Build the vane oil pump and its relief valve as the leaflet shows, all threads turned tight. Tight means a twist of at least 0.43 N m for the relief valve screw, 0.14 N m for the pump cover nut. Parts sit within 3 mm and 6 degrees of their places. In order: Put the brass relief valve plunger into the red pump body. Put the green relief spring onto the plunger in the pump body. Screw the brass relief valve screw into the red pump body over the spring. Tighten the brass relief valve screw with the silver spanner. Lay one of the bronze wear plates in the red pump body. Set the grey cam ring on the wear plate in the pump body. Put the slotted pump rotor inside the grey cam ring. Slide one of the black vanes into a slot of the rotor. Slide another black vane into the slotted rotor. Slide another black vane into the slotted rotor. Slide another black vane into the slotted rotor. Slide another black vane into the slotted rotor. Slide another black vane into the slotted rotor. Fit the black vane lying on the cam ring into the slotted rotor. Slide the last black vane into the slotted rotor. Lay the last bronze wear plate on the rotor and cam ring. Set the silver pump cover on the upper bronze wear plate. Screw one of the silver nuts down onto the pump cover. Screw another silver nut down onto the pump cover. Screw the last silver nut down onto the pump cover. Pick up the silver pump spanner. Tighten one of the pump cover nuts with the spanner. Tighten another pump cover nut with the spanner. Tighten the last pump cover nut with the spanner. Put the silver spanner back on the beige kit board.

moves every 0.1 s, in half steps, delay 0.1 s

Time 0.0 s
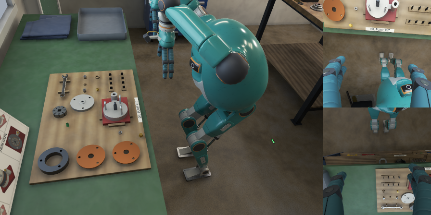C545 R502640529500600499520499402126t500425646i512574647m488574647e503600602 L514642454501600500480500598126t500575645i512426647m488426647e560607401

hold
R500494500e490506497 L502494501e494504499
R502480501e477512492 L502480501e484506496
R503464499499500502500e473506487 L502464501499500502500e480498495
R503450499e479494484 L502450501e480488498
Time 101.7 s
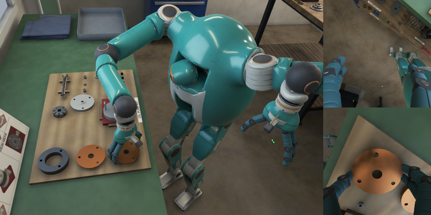C545 R480700390498600500430499429095t500443646i512556647m488555647e457642461 L586641360500600500434500576126t500575645i512426647m488426647e657595379

R500472500
R496462512e488474508
R490450532
R484440552
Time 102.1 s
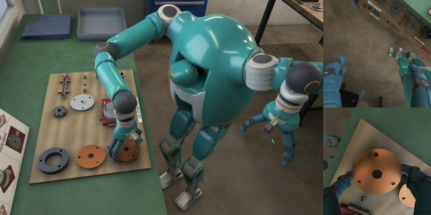C545 R480694392498600499430498429095t500443646i512556647m488555647e454637463 L586641360500600500434500575126t500575645i512426647m488426647e657595379

R482440564
R478440570
R478438572
R476452576
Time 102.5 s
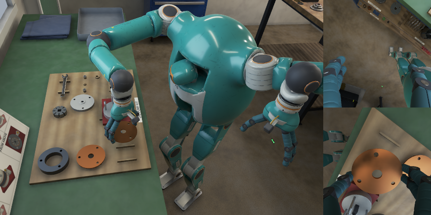C545 R476681406498600499430498429095t500443646i512556647m488555647e446632475 L586641360500600500434500576126t500575645i512426647m488426647e657595379

R474476582
R472492590
R472498592500500498500
R472498590
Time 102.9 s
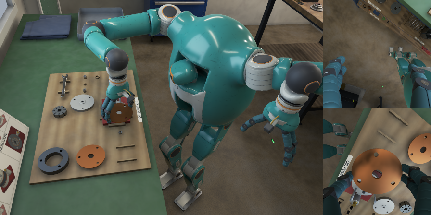C545 R470676424498600499430498429095t500443646i512556647m488555647e439631494 L586641360500600500434500575126t500575645i512426647m488426647e657595379

R474500586e484488594
R480508570
R488518542
R494518518
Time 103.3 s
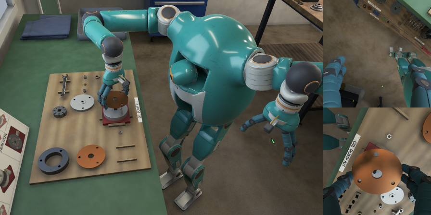C545 R465677441499600499430498429095t500443646i512556647m488555647e437630510 L586641360500600500434500576126t500575645i512426647m488426647e657595379

R498510506
R500502500
hold
hold
R498504498500498500500
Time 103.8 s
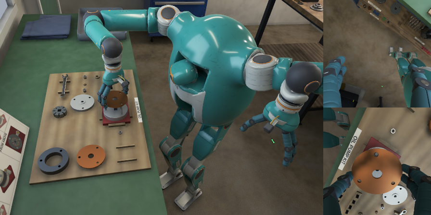C545 R465679442499600499430499429095t500443646i512556647m488555647e437631510 L586641360500600500434500575126t500575645i512426647m488426647e657595379

R498508498500496502500
R498510500
R500508500
R500506500
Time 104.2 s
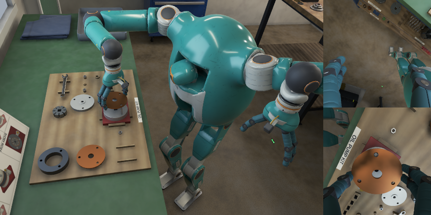C545 R464681442498600499431498427095t500443646i512556647m488555647e437632510 L586641360500600500434500576126t500575645i512426647m488426647e657595379

R500504500
R500504500
hold
hold
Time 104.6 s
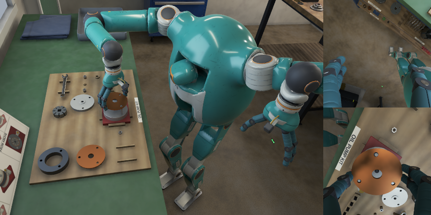C545 R465682442498600499431498427095t500443646i512556647m488555647e437632511 L586641360500600500434500576126t500575645i512426647m488426647e657595379

hold
R500512500
R500526500500500498500
R500534500
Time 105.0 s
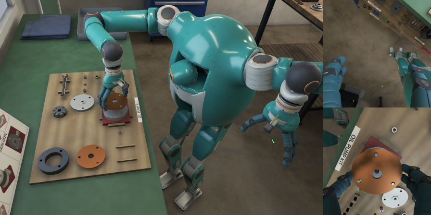C545 R465684442498600499431498427095t500443646i512556647m488555647e437634511 L586641360500600500434500576126t500575645i512426647m488426647e657595379

R500534500
R500530500
R500526500
R500518500
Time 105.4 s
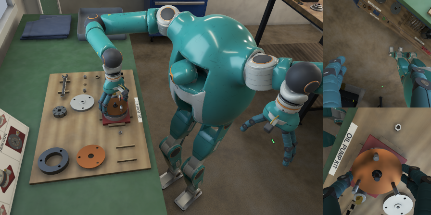C545 R464692442499600499431499428095t500443646i512556647m488555647e438637511 L586641360500600500434500576126t500575645i512426647m488426647e657595379

R500512500
hold
hold
hold
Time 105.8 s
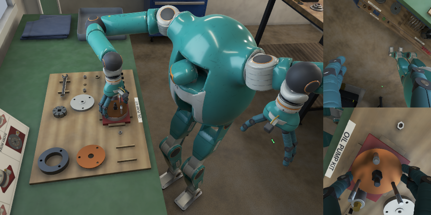C545 R464693442499600499431499427095t500443645i512556647m488555647e438638512 L586641360500600500434500575126t500575645i512426647m488426647e657595379

R500504498t500526499i500479500m500479500
Rt500509501i500493501m500493501
Rt500499500i500501500m500501500
Rt500498500i500503500m500503500
Rt500498500i500504500m500504500
Rt500497500i500504500m500504500
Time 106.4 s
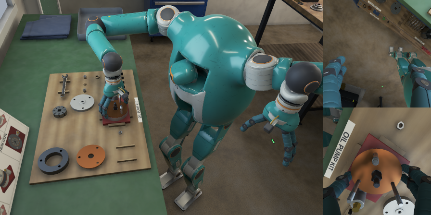C545 R464694442499600499431499427101t500439645i512558647m488557647e438638511 L586641360500600500434500576126t500575645i512426647m488426647e657595379

Rt500493500i500506500m500507500
Rt500495500m500505500
Rt500498500
hold
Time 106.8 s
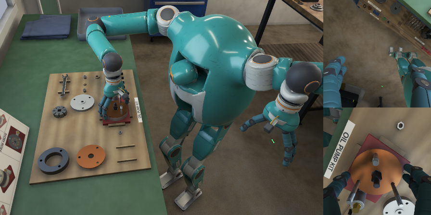C545 R465694442499600499431499427112t500434645i512564647m488563647e438639511 L586641360500600500434500576126t500575645i512426647m488426647e657595379

R500496502
R500476502
R500454500
R500444498
R500444500
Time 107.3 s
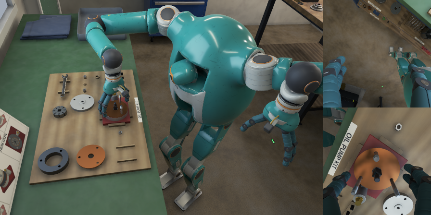C545 R465688442499600499431498427112t500434645i512564647m488563647e437634511 L586641360500600500434500576126t500575645i512426647m488426647e657595379

R500444500
R500448500
R500466500
hold
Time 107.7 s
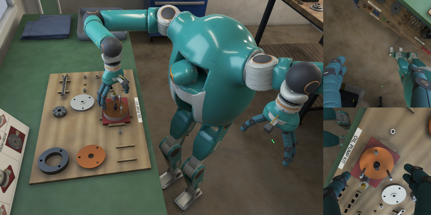C545 R465676442499600499431498427112t500434645i512564647m488563647e437629510 L586641360500600500434500575126t500575645i512426647m488426647e657595379

hold
hold
R500488498
R500478498
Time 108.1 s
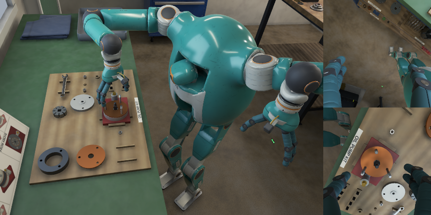C545 R465675442499600499431499428112t500434645i512564647m488563647e437629510 L586641360500600500434500576126t500575645i512426647m488426647e657595379

R500482500
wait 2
R500500500
hold
B501503500
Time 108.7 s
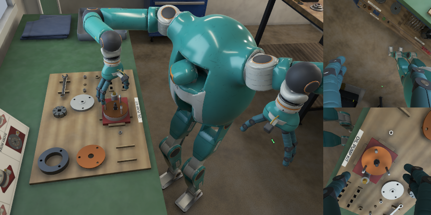C545 R465673442499600499431499428112t500434645i512564647m488563647e437628510 L586641360500600500434500576126t500575645i512426647m488426647e657595379

B504507500
B507512500
B510517500
B512522500
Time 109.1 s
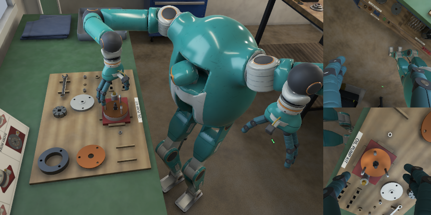C545 R465673438499600499431498428112t500434645i512564647m488563647e438628504 L587641357500600500434500575126t500575645i512426647m488426647e658595373

B515526499
B517530499
B518533500
B519535500
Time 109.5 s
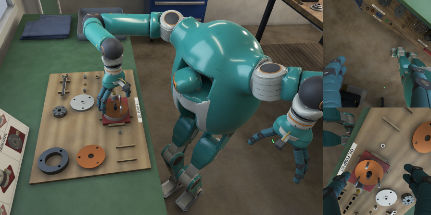C545 R468673425499600499431498428112t500434645i512564647m488563647e441628491 L589641344500600500435500576126t500575645i512426647m488426647e661595359

B520537500
B521538499
B521538499
B521537500
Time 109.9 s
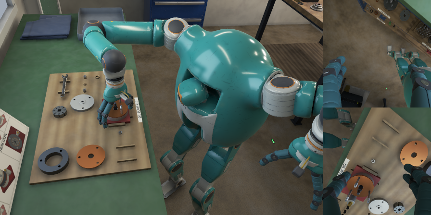C545 R472673407499600499431498428112t500434645i512564647m488563647e445628473 L593641326500600500435500576126t500575645i512426647m488426647e665595341

B520535500
B518533500
B517530500
B515527500
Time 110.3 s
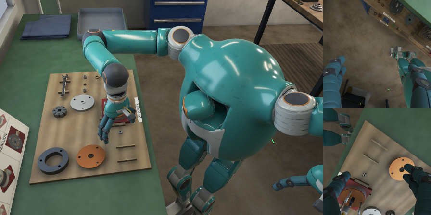C545 R475673390499600499431499428112t500434645i512564647m488563647e448628457 L597641309500600500435500576126t500575645i512426647m488426647e668595325

B513523499
B510519499
B508514500
B505509500
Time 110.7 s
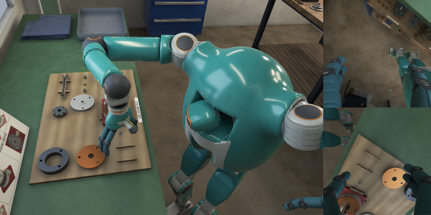C545 R478673380499600499431499428112t500434645i512564647m488563647e450628448 L599641298500600500435500576126t500575645i512426647m488426647e670595316

hold
hold
hold
hold
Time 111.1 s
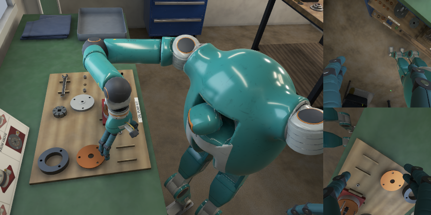C545 R478673379499600499431499428112t500434645i512564647m488563647e450628447 L599641297500600500435500576126t500575645i512426647m488426647e670595315

hold
hold
E492500
E481500
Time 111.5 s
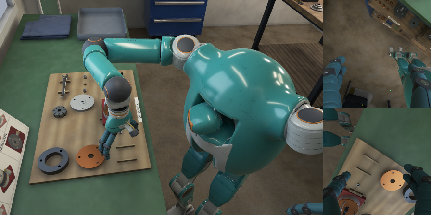C545 R478673379499600499431499428112t500434645i512564647m488563647e450628447 L599641297500600500435500576126t500575645i512426647m488426647e670595315

E477500
hold
hold
hold
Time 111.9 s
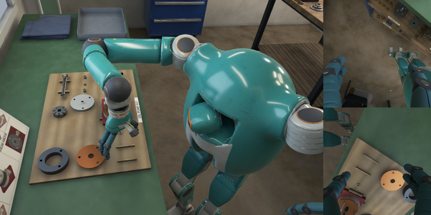C545 R478673379499600499431499428112t500434645i512564647m488563647e450628447 L599641297500600500435500576126t500575645i512426647m488426647e670595315

hold
hold
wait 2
R454516498t500496501i500505500m500506500
R405530497
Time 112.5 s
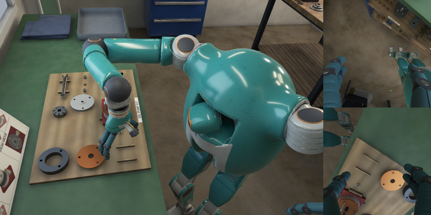C545 R474674378499600499431498428114t500434645i512565647m488564647e450628448 L599641297500600500435500576126t500575645i512426647m488426647e670595315

R385538499500502498500t500496500
R385536499
R385536499500500500500
R385536497
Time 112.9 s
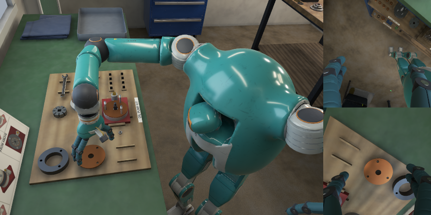C545 R450682378500600499430500428122t500430645i512569647m488569647e451631452 L599641297500600500435500576126t500575645i512426647m488426647e670595315

R385538497
R387538496500502500500
R387538496
R395532496
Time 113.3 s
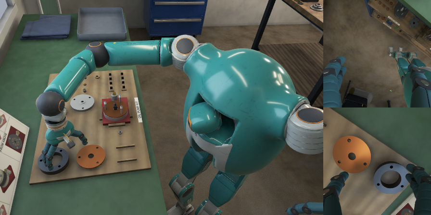C545 R425690378501600500430501429122t500430645i512569647m488569647e451634447 L599641297500600500435500576126t500575645i512426647m488426647e670595315

R436520498
R478508498
hold
hold
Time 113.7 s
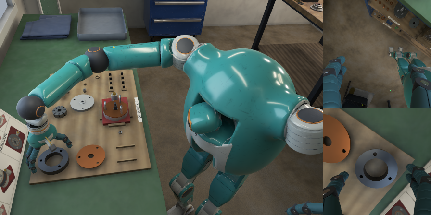C545 R417692378500600500430500429122t500430645i512569647m488569647e451635444 L599641297500600500435500576126t500575645i512426647m488426647e670595315

hold
hold
R500516502
R498530504
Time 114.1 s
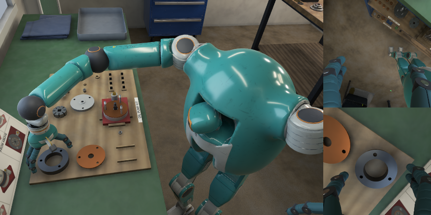C545 R417693378500600500430500429122t500430645i512569647m488569647e451636444 L599641297500600500435500576126t500575645i512426647m488426647e670595315

R499536506
R500528504
R500516502
hold
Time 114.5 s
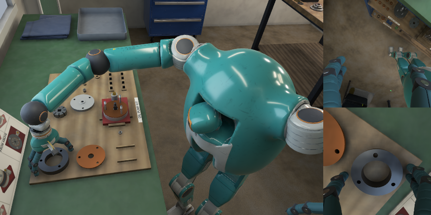C545 R417700379500600500430500429122t500430645i512569647m488569647e452638444 L599641297500600500435500576126t500575645i512426647m488426647e670595315

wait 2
Rt500505500i500496500m500496500
Rt500506500i500495500
Ri500495500m500496500
Rt500503500i500495500m500496500
Rt500502500i500495500m500496500
Rt500502500i500495500m500496500
Rt500502500i500495500m500496500
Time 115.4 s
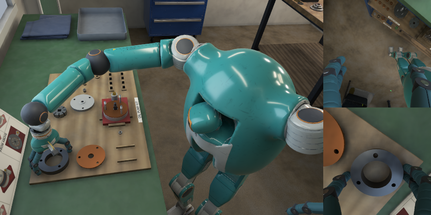C545 R417699379500600500430500429105t500438646i512559647m488561647e451638444 L599641297500600500435500576126t500575645i512426647m488426647e670595315

Rt500503500i500495500m500496500
Rt500503500i500495500m500496500
Rt500503500i500499500m500496500
Rt500499500i500501500m500496500
Rm500496500
Rt500501500i500498500m500501500
Rt500514501i500489501m500491501
Rt500527501i500479501m500482501
Rt500535499i500473500m500473500
Rt500534498m500474499
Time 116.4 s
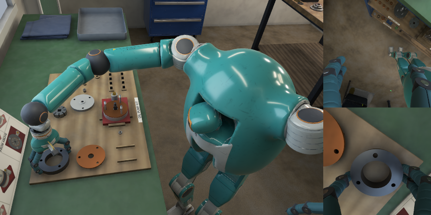C545 R417699379500600500430500429095t500442646i512555647m488555647e452638444 L599641297500600500435500576126t500575645i512426647m488426647e670595315

Rt500535497i500472499m500473499
hold
R500496500e498490500
R500488500
R500476498
R500464498
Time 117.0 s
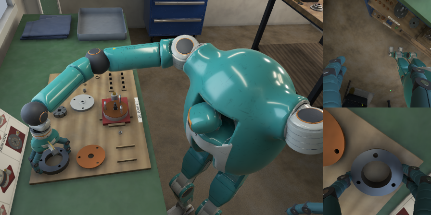C545 R417699379500600500430500429095t500442646i512555647m488555647e451637445 L599641297500600500435500576126t500575645i512426647m488426647e670595315

R502454498
R502448500
R500446500
R500450500
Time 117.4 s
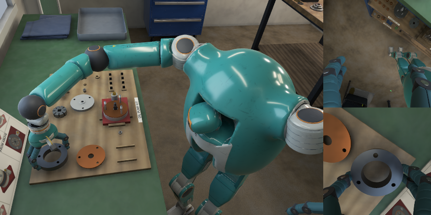C545 R417690378500600500430500429095t500442646i512555647m488555647e451633445 L599641297500600500435500576126t500575645i512426647m488426647e670595315

R500454500
R500454500
R502454500
R502454500
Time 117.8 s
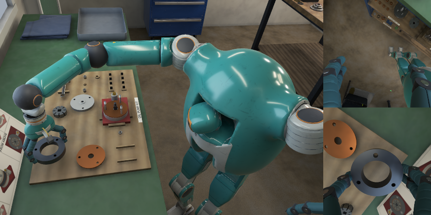C545 R417681378500600500430500429095t500442646i512555647m488555647e450629445 L599641297500600500435500576126t500575645i512426647m488426647e670595315

R502452500
R500454500
R500470502
hold
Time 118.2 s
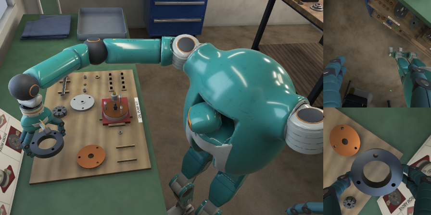C545 R417672378500600500430500429095t500442646i512555647m488555647e450625444 L599641297500600500435500576126t500575645i512426647m488426647e670595315

hold
hold
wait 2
B499499500
B498496500
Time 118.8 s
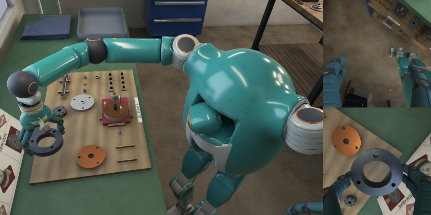C545 R417672379500600500430500429095t500442646i512555647m488555647e450625444 L599641297500600500435500576126t500575645i512426647m488426647e670595315

B495491500
B492487500
B490483500
B488479500
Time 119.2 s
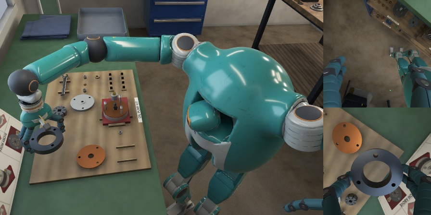C545 R416672383500600500430500429095t500442646i512555647m488555647e449625450 L598641301500600500435500576126t500575645i512426647m488426647e669595321

B486475500
B483472499
B481469499
B480467500
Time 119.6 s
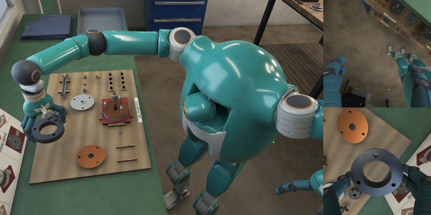C545 R413672396500600500430500429095t500442646i512555647m488555647e447625463 L595641314500600500435500576126t500575645i512426647m488426647e667595334

B480465500
B479463500
R500496500 B478462499
B477461499
